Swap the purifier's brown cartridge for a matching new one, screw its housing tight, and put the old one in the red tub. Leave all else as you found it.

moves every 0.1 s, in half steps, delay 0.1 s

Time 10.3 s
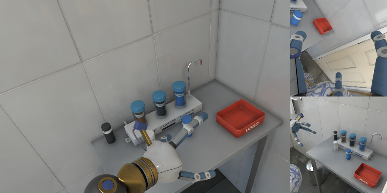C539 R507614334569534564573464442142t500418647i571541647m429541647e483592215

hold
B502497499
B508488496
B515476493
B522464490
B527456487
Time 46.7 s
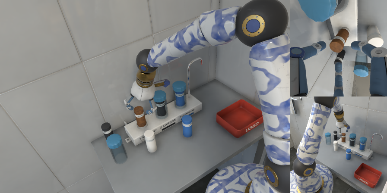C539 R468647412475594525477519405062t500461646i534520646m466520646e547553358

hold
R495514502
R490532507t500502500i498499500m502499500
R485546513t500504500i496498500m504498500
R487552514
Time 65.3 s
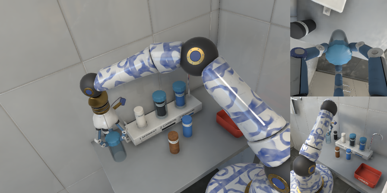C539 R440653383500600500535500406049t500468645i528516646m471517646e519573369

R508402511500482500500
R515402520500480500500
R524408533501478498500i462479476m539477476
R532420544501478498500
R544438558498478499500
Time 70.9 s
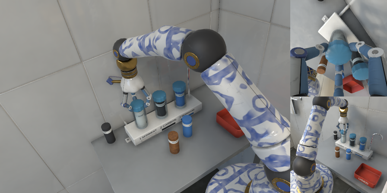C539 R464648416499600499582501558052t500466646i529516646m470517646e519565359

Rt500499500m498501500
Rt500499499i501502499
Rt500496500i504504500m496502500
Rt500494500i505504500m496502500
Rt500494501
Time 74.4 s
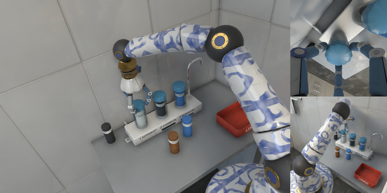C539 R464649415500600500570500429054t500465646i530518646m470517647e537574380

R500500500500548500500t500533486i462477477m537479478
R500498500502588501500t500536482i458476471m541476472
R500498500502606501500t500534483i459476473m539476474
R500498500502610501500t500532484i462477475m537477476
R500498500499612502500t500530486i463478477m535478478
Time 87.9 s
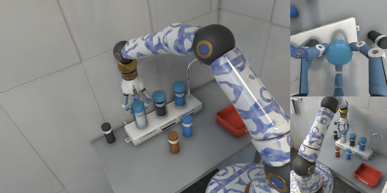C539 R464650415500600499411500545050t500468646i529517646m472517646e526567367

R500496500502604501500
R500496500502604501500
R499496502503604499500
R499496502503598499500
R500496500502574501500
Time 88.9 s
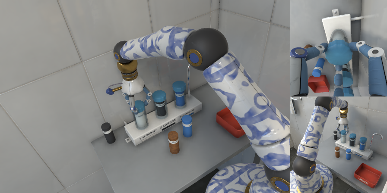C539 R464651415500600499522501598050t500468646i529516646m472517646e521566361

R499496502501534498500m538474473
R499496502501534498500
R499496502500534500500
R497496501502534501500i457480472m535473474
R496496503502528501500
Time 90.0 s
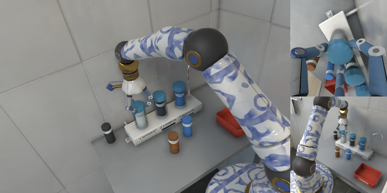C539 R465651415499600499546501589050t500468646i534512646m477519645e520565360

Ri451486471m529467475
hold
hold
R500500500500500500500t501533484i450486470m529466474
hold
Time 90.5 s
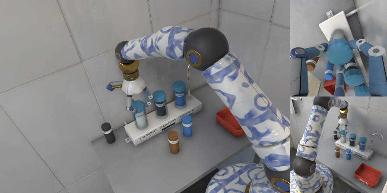C539 R465651415499600500544501590050t500468646i533513646m476518645e521565360

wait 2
Rt501533483i450487470m529466473
Rt501518494i471491489m517480490
Rt500500501i500499500m501500500
Rt500499500i501500500m499500500
Rt500499500i501501500m499500500
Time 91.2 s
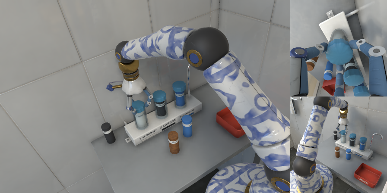C539 R465651415499600500543501590054t500466646i535514646m474520646e521565360

Rt500499499i500501500m498500500
Rt500498500i500502500m498500500
Rt500497500i501502500m497501500
Ri501502500
Rt500499500
Rt500499500i499502500m496500500
R500488500500504500500i498502500
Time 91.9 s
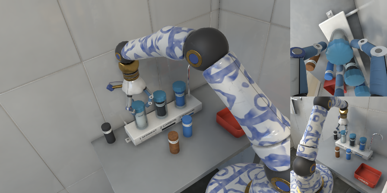C539 R465651415499600500545501589060t500462646i537516646m471521646e521565360

R499470502499508497500i497502500
R504462495500504500500i498502500m498499500
R516468485503498504500
R538478467506492505500
R561498445510486507500
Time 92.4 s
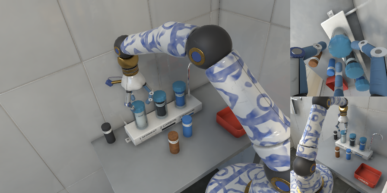C539 R467644413498600501546500589061t500462646i534519646m467519646e526559355

R575512429513484510500
R580520423513484510500
R580526423512486508500
R579530426512486508500
R574534431513484506500
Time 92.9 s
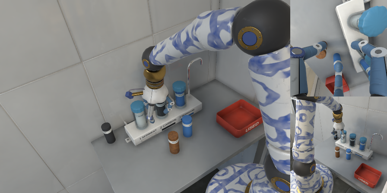C539 R487648395488598513533492594061t500462646i534519646m467519646e546545335

R565540438513486506500
R545540455509488504500
R527532475505492503500
R511520490502496501500
R502508496
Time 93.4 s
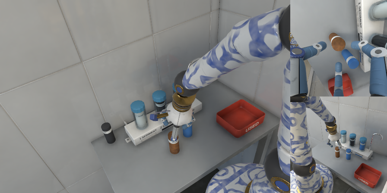C539 R499657383481596520524484596061t500462646i534519646m467519646e553542327

R501502498
hold
hold
R497516505
R496534509t500502500i498499500m502499500
R491548514500498500500t500504500i496498500m503498500
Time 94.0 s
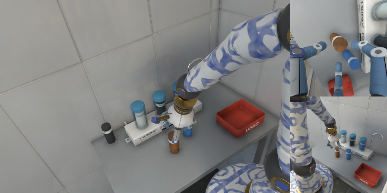C539 R499660384481596520524485596061t500462646i534519646m467519646e551543330

R490554513
R491544509502500501500t500500501i499500500m501500500
R495528506t500504499i493496498m507496498
R499512502t500501500i498499500m501499500
Rt500504499i495497499m504497499
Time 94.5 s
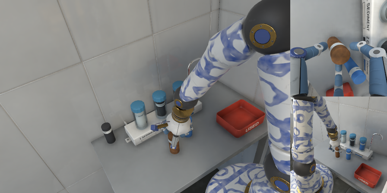C539 R497671386481596520523484596051t500466646i529517646m472517645e543546338

Rt500510498i488493497m511494497
Rt500501500i499499500m501500500
Rt500505499i493496498m507496499
Rt500510497i488493495m512493496
Rt500516495i481489491m519489492
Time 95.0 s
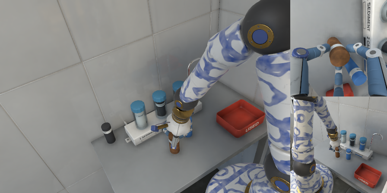C539 R497671386481596521523484596038t500471645i522513645m477513645e543546338

Ri483490492
Rt500515495i483490492m517490492
hold
hold
R502482501500504500500
R509462504498510499500
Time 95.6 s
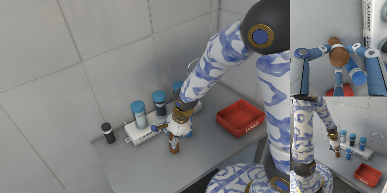C539 R497671386481596520524484596034t500474645i521512644m479512644e544545337

R539450516496520498500
R568450530496530498500
R587460536496534498500
R594474540496532498500
R598484541496530498500
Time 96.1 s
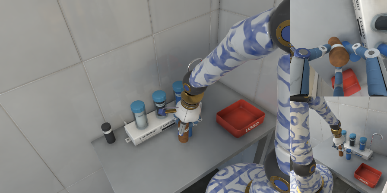C539 R512659393486597521544487589034t500474646i521512644m479512645e554543329

R601488543497530496500
R602490541497530496500
R602490541499530497500
R600492540499530497500
R599492542499530497500
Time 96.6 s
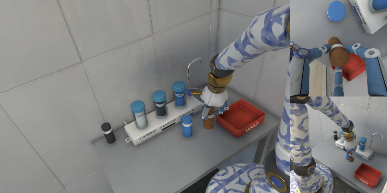C539 R539656404493597522567488574034t500474646i520512644m479512645e558542330

R601492543499530497500
R599494542499530497500
R591496536502530496500
R578500532502526496500
R554504521501518498500
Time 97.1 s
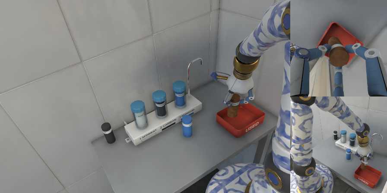C539 R565655415500598522584488553034t500474646i520512644m479512645e559544338

R531508514501512498500
R513506506
R504502502
hold
hold
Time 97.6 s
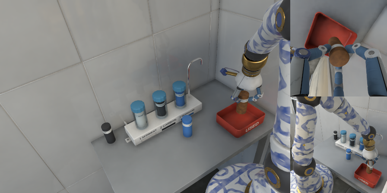C539 R571656417503598522588487546034t500474646i520512644m479512645e559545340

R500512500
R500528500
R500542500
R500548500499500502500
R501546498
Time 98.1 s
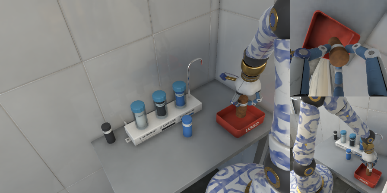C539 R571664417502598521588488547034t500474646i520512644m479512645e558546347

R501540498
R498526499
R498516499t500511495i488493495m513492494
R500508500t500504499i496497499m505497499
R501504498497500501500t500499500i501500500m499500500
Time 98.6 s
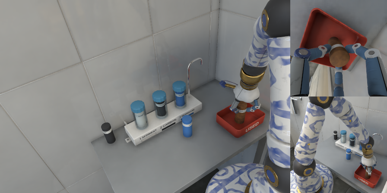C539 R571671417502598522588488546034t500474645i521513645m479513645e558548351

Rt500498500i501500500
R500504500t500498500i501500500m498500500
Rt500498500i501500500m498501500
hold
hold
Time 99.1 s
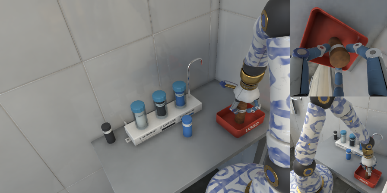C539 R571671417502598520588489547040t500471646i523513645m477514645e558549352

hold
R499484497t500497501i504503501m496502501
R499466493t500493501i507505501m493504501
R500442487i507505501m493504501
R498424481t500497500i504502501m497502501
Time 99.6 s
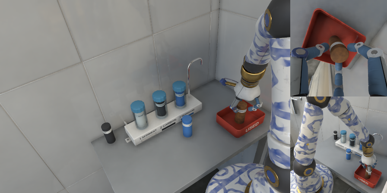C539 R571664416502598521588489547052t500465646i529517646m471517646e558546345

R498416472t500495500i506503501m494503501
R497418463t500490500i510505500m490505500
R497430463t500484500i514508500m486508500
R496444465t500486500i513507500m487507500
R497462474m492505500
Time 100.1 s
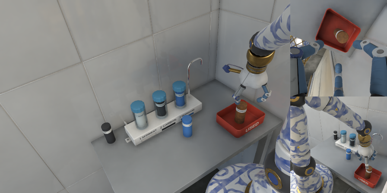C539 R570645407502598521588488547082t500450647i542524647m458524646e564542324

R499478484
R500490496
hold
R500500500
hold
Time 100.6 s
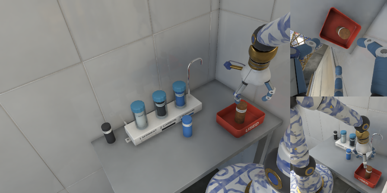C539 R570642405502598521588489547090t500447647i546526647m455526646e565542320

hold
hold
hold
hold
hold
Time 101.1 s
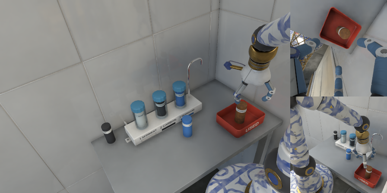C539 R570642405502598521588489547090t500447647i546526647m455526646e565542320

hold
hold
hold
hold
hold
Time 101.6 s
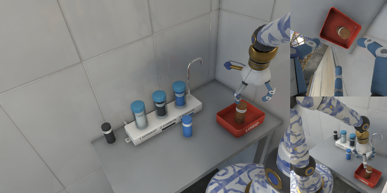C539 R570642405502598520588489547090t500447647i546526647m455526646e565542320

done
